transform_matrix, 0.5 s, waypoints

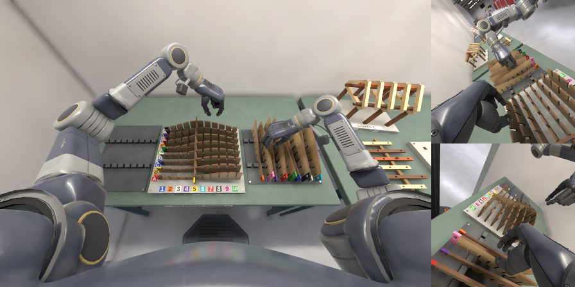R 435 -245 129, -1 1 -100, 0 100 1, 16, tips 15 31 124, 24 62 125, 6 62 125, -10 40 66, -21 39 59. L 522 7 238, -5 0 -100, -1 100 0, 10, tips 15 -29 124, 15 -64 125, 7 -44 74, -10 -40 66, -21 -39 60. Base. Head 0 57. Camera 104 -2 664, 54 0 -84, 0 -100 0
right matrix: -1.000 -0.003 -0.005 0.435 -0.003 1.000 0.011 -0.245 0.005 0.011 -1.000 0.129; gripper: 0.016; thumb: 0.015 0.031 0.124; index: 0.024 0.062 0.125; middle: 0.006 0.062 0.125; ring: -0.010 0.040 0.066; little: -0.021 0.039 0.059
left matrix: -0.999 -0.007 -0.048 0.522 -0.006 1.000 -0.001 0.007 0.049 -0.001 -0.999 0.238; gripper: 0.010; thumb: 0.015 -0.029 0.124; index: 0.015 -0.064 0.125; middle: 0.007 -0.044 0.074; ring: -0.010 -0.040 0.066; little: -0.021 -0.039 0.060
base: 0.000 0.000 0.000
head: 0.001 1.000

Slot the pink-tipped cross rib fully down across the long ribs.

right matrix: -1.000 -0.003 -0.006 0.436 -0.003 1.000 0.002 -0.244 0.006 0.002 -1.000 0.090; gripper: 0.015; thumb: 0.015 0.032 0.125; index: 0.024 0.062 0.126; ring: -0.010 0.040 0.065
left matrix: -0.999 -0.006 -0.049 0.522 -0.006 1.000 -0.002 0.008 0.049 -0.002 -0.999 0.238; gripper: 0.009; index: 0.015 -0.064 0.126; middle: 0.006 -0.044 0.074; little: -0.021 -0.039 0.059
